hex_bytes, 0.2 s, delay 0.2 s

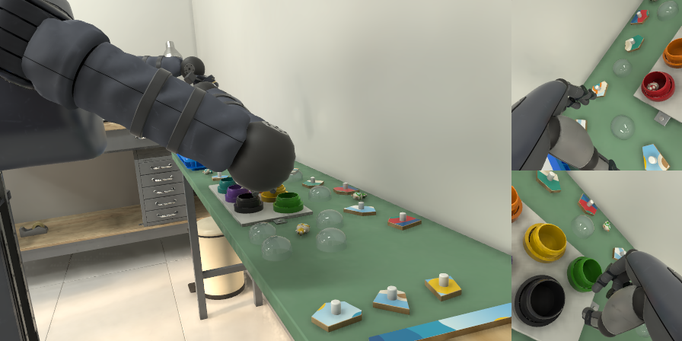R -1 237 861, 4 99 -14, 95 0 30, 12, tips 15 28 124, 15 66 125, 6 43 74, -10 40 66, -21 39 59. L -84 164 1251, 0 100 0, -99 0 13, 96, tips 15 12 123, 21 -106 124, 4 -106 125, -13 -107 122, -28 -104 102. Base. Camera 301, -2 22 97, 100 8 0

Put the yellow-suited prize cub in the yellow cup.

6D186681C81588D9A5DF9800800800800800800800800800800800800800800800800800800800800800000800800800800800800800800800800800800800800800800800800
